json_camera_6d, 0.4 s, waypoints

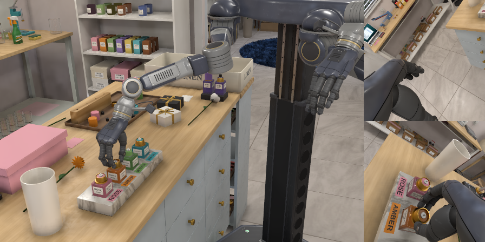R -209 128 1291, 3 92 38, -60 32 -73, 26, tips 15 25 124, 24 65 125, 7 68 125, -10 43 56, -22 42 51. L 362 -50 1040, 3 91 41, 75 -29 59, 96, tips 15 12 123, 21 -106 124, 4 -106 125, -13 -107 122, -28 -104 102. Base. Camera 737, -3 -91 -40
{"right": {"position": [-0.209, 0.128, 1.291], "rotation": [0.800, 0.205, -0.563, -0.599, 0.323, -0.733], "gripper": 0.026, "thumb": [0.015, 0.025, 0.124], "index": [0.024, 0.065, 0.125], "middle": [0.007, 0.068, 0.125], "ring": [-0.010, 0.043, 0.056], "little": [-0.022, 0.042, 0.051]}, "left": {"position": [0.362, -0.050, 1.040], "rotation": [-0.657, -0.287, 0.697, 0.753, -0.291, 0.590], "gripper": 0.096, "thumb": [0.015, 0.012, 0.123], "index": [0.021, -0.106, 0.124], "middle": [0.004, -0.106, 0.125], "ring": [-0.013, -0.107, 0.122], "little": [-0.028, -0.104, 0.102]}, "base": [0.000, 0.000, 0.000]}

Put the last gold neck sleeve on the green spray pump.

{"right": {"position": [-0.219, 0.065, 1.319], "rotation": [0.796, 0.220, -0.564, -0.606, 0.321, -0.728], "gripper": 0.042, "thumb": [0.015, 0.018, 0.124], "index": [0.024, 0.075, 0.125], "middle": [0.007, 0.075, 0.125], "ring": [-0.010, 0.042, 0.059], "little": [-0.022, 0.041, 0.054]}, "left": {"position": [0.362, -0.050, 1.041], "rotation": [-0.656, -0.287, 0.698, 0.754, -0.289, 0.590], "gripper": 0.096, "thumb": [0.015, 0.012, 0.123], "index": [0.021, -0.106, 0.124], "middle": [0.004, -0.106, 0.125], "ring": [-0.013, -0.107, 0.122], "little": [-0.028, -0.104, 0.102]}, "base": [0.000, 0.000, 0.000]}
